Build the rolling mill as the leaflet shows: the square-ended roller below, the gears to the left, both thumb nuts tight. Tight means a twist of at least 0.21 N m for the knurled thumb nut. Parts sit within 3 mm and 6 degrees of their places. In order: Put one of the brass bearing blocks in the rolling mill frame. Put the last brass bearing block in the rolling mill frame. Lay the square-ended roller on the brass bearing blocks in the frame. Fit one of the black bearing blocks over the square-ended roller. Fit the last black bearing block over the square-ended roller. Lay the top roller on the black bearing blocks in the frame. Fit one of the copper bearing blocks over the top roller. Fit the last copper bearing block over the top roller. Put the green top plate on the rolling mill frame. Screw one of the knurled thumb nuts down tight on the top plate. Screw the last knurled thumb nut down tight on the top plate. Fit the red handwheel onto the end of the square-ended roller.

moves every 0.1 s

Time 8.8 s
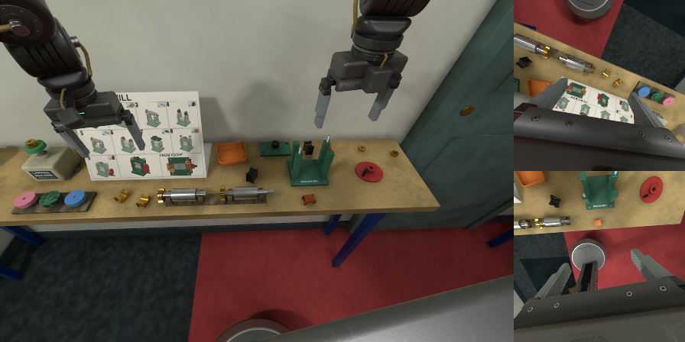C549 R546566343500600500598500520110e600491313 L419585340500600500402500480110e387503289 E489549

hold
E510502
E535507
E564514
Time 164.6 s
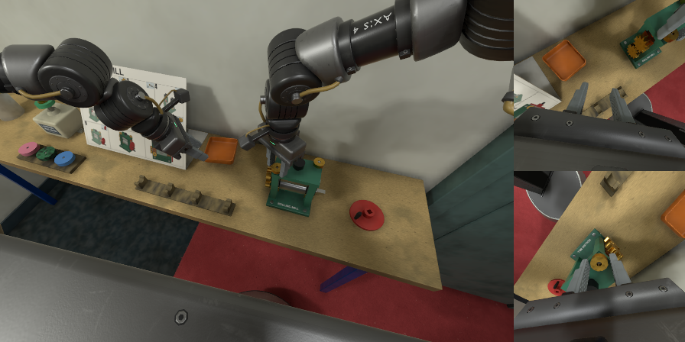C554 R514615336500600500428500569037e561511311 L463610347545586524548500412041e373540319 E512554

R500499500500441500500e496494497
R501500499500440500500e501499500
R500500499500441500500
R500500500500442500500e501501500
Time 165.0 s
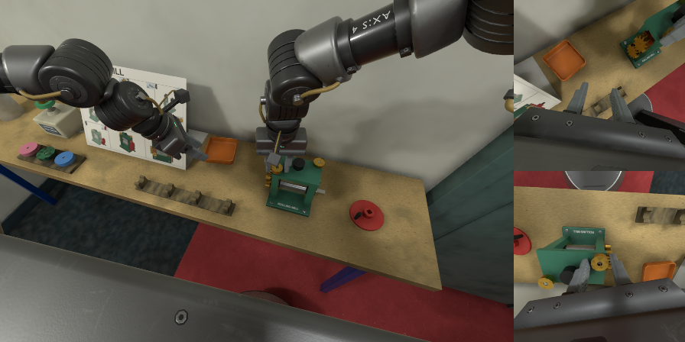C554 R514615336500600500400500491037e559510310 L463610347545586524548500412041e373540319 E512554

R500500500500442500500e502502501
R500500500500441500500e503502501
R501500500500441500500e502500500
R500500499500441500500e500500500
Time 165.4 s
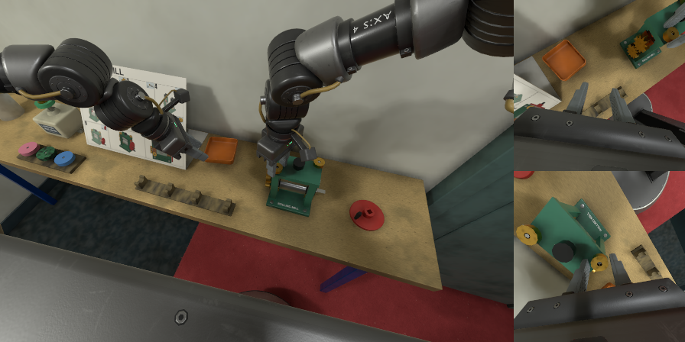C554 R514615336500600500440500420037e560510310 L463610347545586524548500412041e373540319 E512554

R500500500500441500500e501502501
R500500500500441500500
R501500500500441500500e500500500
R500499500500441500500
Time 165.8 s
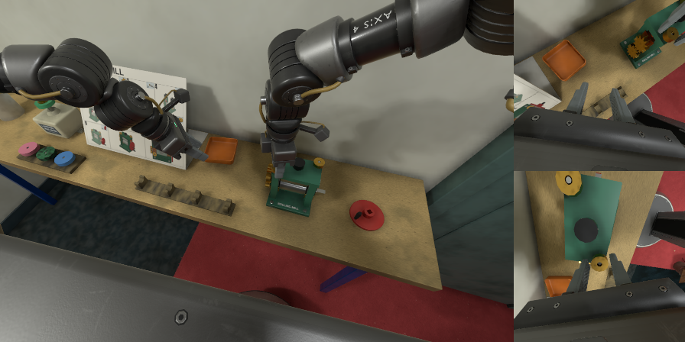C554 R514615336500600500520500402037e560510310 L463610347545586524548500412041e373540319 E512554

R500500500500441500500e501501500
R500500500500441500500
R500500500499445500463
R500499500500465500500
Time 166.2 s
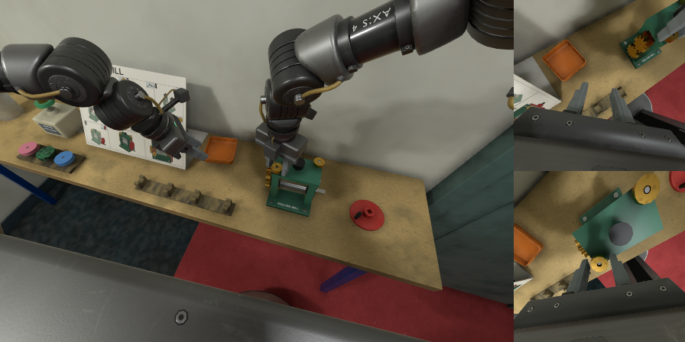C554 R514614336500600500584500446037e558508309 L463610347545586524548500412041e373539319 E512554

R500499500500486500500
hold
hold
hold
R500500500500504500500
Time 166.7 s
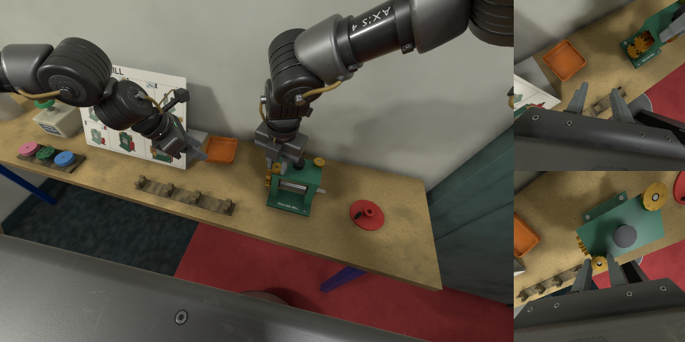C554 R514614336500600500587500450027e558507309 L463610347545586524548500412041e373539319 E512554

R500500500500524500500
R500500500500545500500
R500500500500557500500
R500500500500559500500
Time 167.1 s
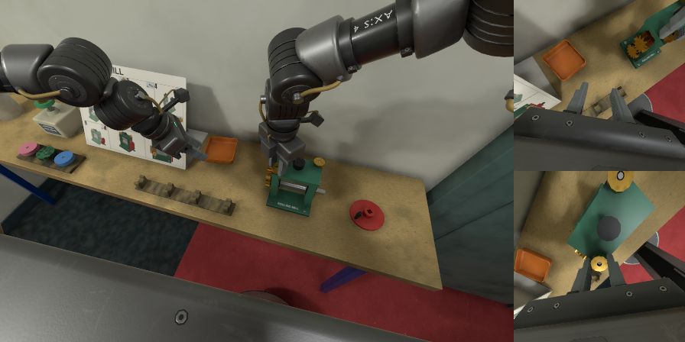C554 R514614336500600500549500413027e561511311 L463610347545586524548500412041e373539319 E512554

R500500500500560500500
R500500500500560500500
R500500500500560500500
R500500500500559500500
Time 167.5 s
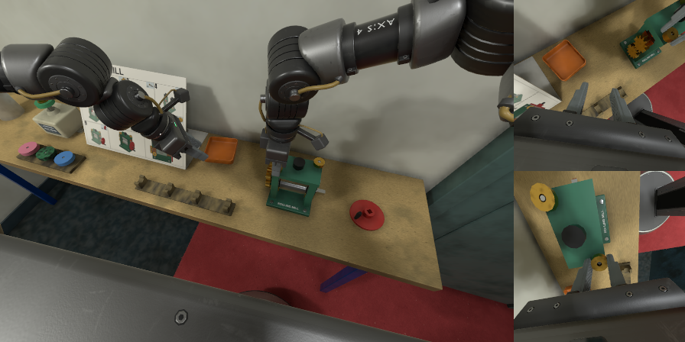C554 R514614336500600500467500406027e564517313 L463610347545586524548500412041e373539319 E512554

R500500500500560500500e505511504
R500500500500559500500
R500500500500560500500
R500500500500560500500
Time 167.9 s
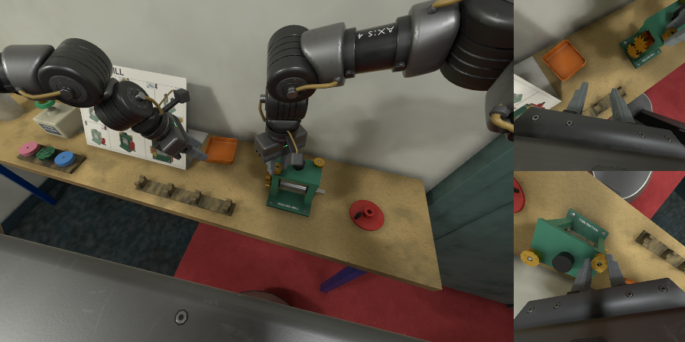C554 R514615336500600500411500454027e567522315 L463610347545586524548500412041e373540319 E512554

R500500500500559500500e501503501
R501500500500559500500
R501500500500560500500e499497499
R501500500500559500500
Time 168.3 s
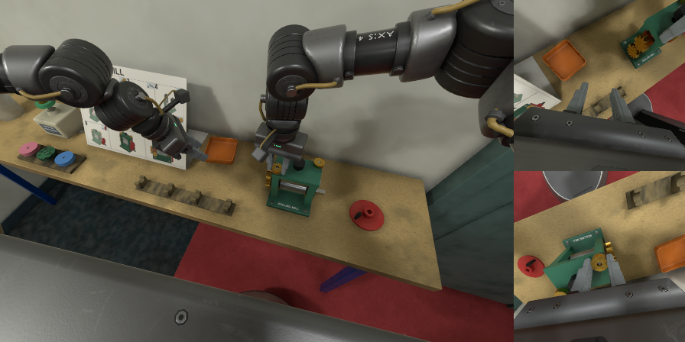C554 R514615336500600500411500546027e567524315 L463610347545586524548500412041e373540319 E512554

R501500500500560500500e499497499
R501500500500560500500
R501500500500560500500e499496499
R501500500500560500500
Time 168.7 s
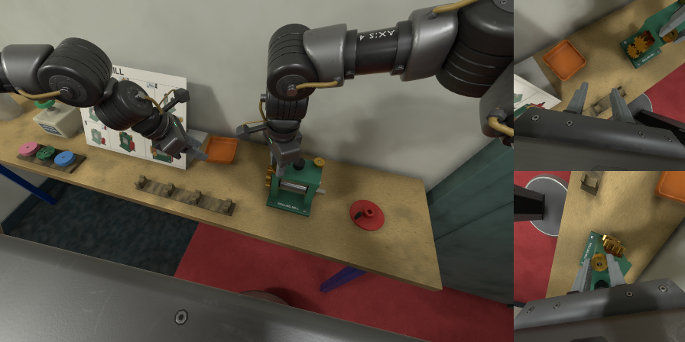C554 R514615336500600500478500597027e567524315 L463610347545586524548500412041e373539319 E512554

R501500500500559500500e498496499
R501500500500559500500
R501500500500559500500e499500500
R501500500500560500500e499500500
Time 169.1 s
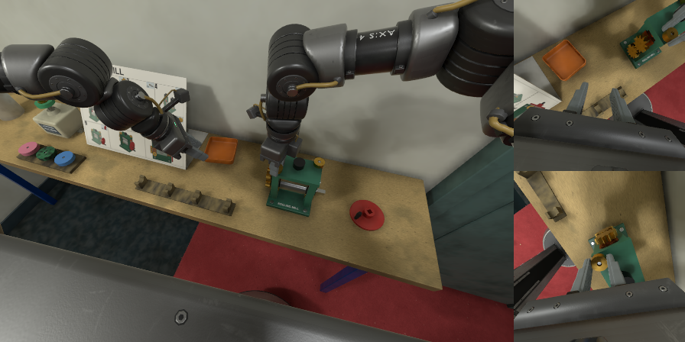C554 R514615336500600500558500581027e568524315 L463610347545586524548500412041e373539319 E512554

R501500500500559500500
R501500500500555500500
R501500500500536500500e500507502
hold
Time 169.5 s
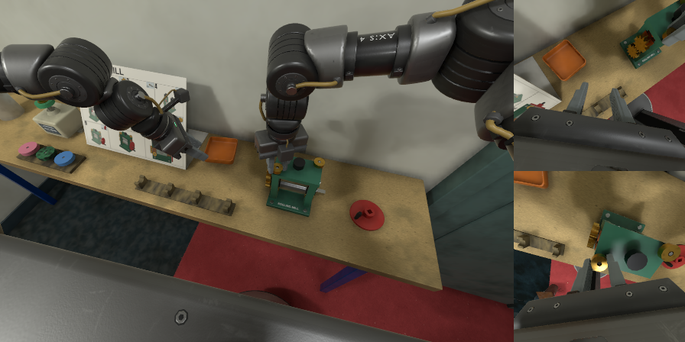C554 R514615336500600500597500522027e568527316 L463610347545586524548500412041e373539319 E512554

R501500500500503500500
hold
hold
R501500500500499500510
hold
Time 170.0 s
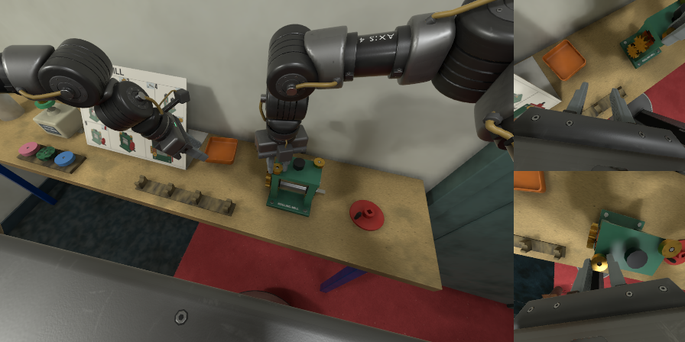C554 R514615336500600500598500520027e568527316 L463610347545586524548500412041e373540319 E512554

hold
hold
R500500499500487500500
R499500499500465500500
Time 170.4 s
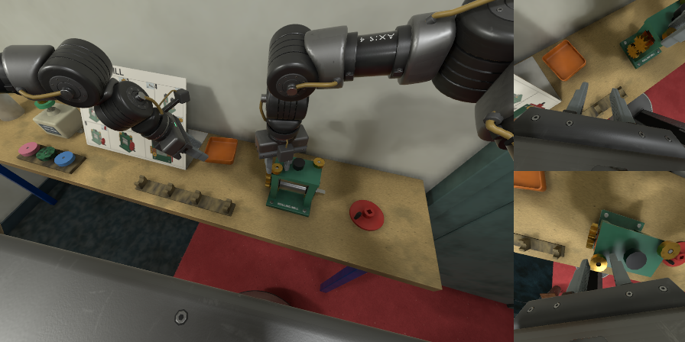C554 R514615336500600500596500526037e568526316 L463610347545586524548500412041e373540319 E512554

R499500499500448500500e495488497
R499499500500442500500
R500499500500441500500
R500500500500442500500e494486496
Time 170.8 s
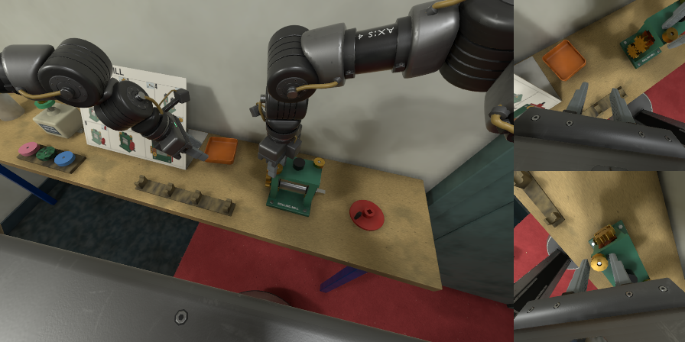C554 R514615336500600500550500587037e566521315 L463610347545586524548500412041e373540319 E512554

R501500500500441500500
R500499500500441500500
R500500500500441500500e492486495
R500500500500442500500
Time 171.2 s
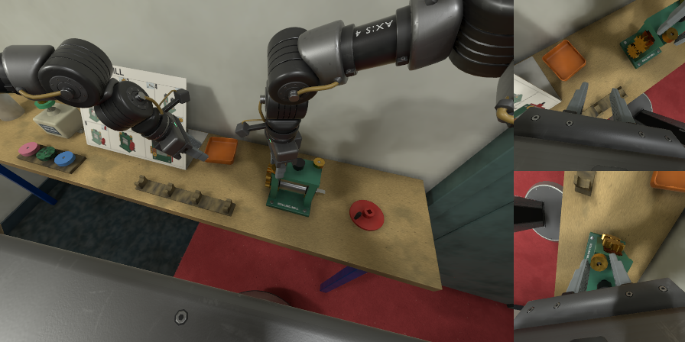C554 R514615336500600500467500595037e563516313 L463610347545586524548500412041e373540319 E512554

R500500500500442500500
R500499499500442500500e492486494
R501499500500441500500
R501500500500441500500e497495497
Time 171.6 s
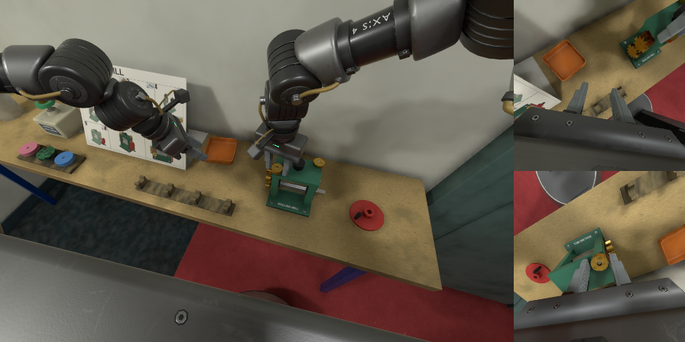C554 R514615336500600500408500539037e560510310 L463610347545586524548500412041e373540319 E512554

R500500500500441500500e502502501
R500500499500442501500
R500500500500441500500e501499500
R500500500500442500500
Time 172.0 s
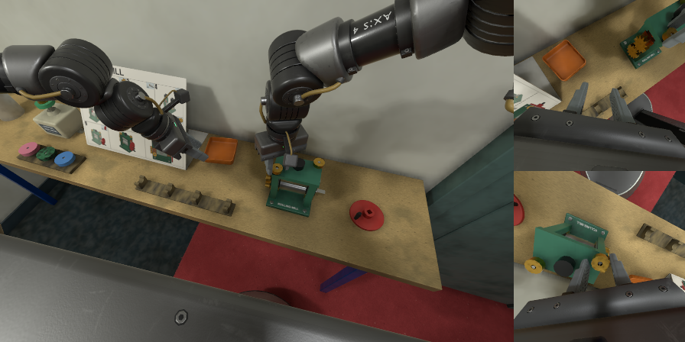C554 R514615336500600500410500456037e560510310 L463610347545586524548500412041e373540319 E512554

R499500500500442500500e501501500
R500499500500441500500e502501500
R501500499500441500500e502502501
R501500500500441500500e501501501
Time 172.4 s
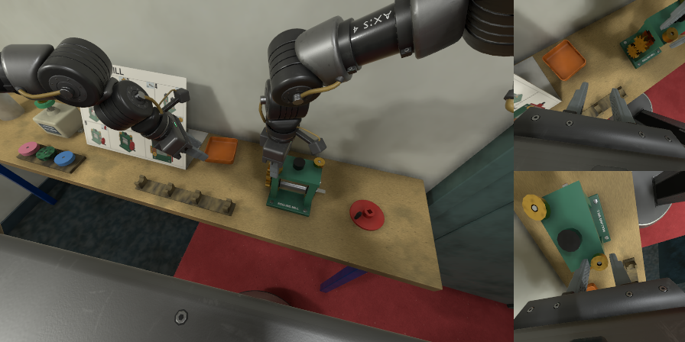C554 R514615336500600500472500404037e560510310 L463610347545586524548500412041e373539319 E512554

R500500500500441500500
R500500500500441500500e500501500
R500500499500442500500e501501500
R500500500500441500500e502502501
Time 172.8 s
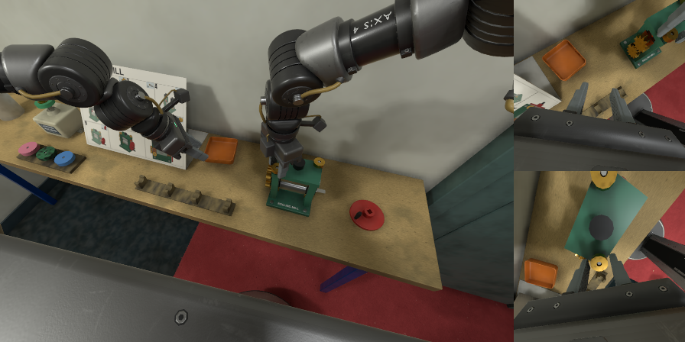C554 R514615336500600500554500416037e560510310 L463610347545586524548500412041e373539319 E512554

R501499500500454500463
R500500500500476500500
hold
hold
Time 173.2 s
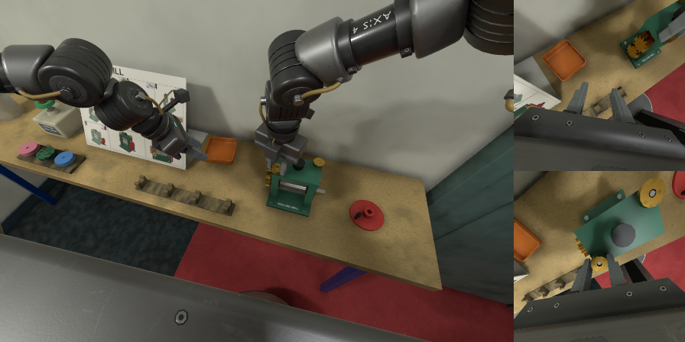C554 R514615336500600500584500445027e559510310 L463610347545586524548500412041e373540319 E512554

hold
hold
R500500500500513500500
R500500500500535500500
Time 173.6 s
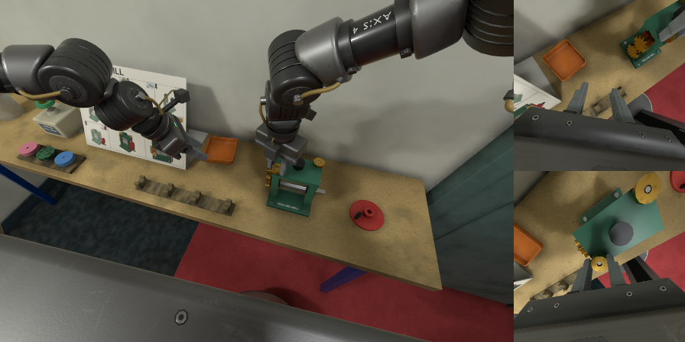C554 R514615336500600500576500435027e560510310 L463610347545586524548500412041e373540319 E512554

R500500500500552500500
R500500500500558500500
R500500500500560500500
R500500500500559500500
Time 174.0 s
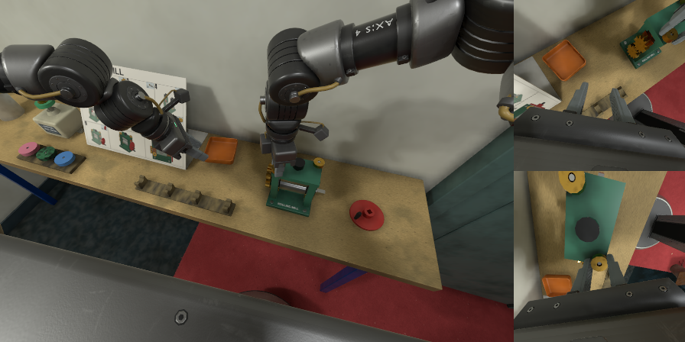C554 R514615336500600500504500400027e563515312 L463610347545586524548500412041e373540319 E512554

R500500500500559500500
R500500500500559500500
R500500500500559500500
R500500500500559500500
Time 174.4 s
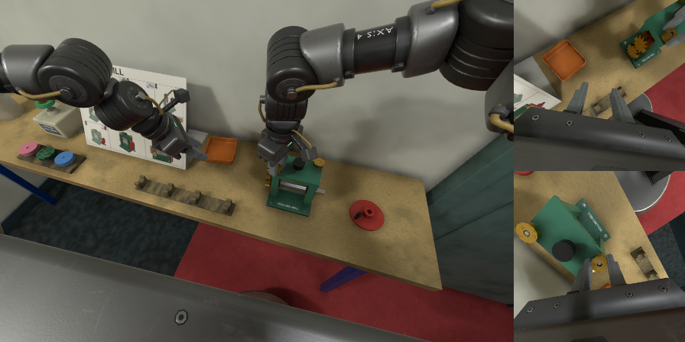C554 R514615336500600500427500432027e566522315 L463610347545586524548500412041e373540319 E512554

R500500500500558501500e505511503
R500500500500558501500e502501500
R500500500500559500500
R500500500500560500500e500497499
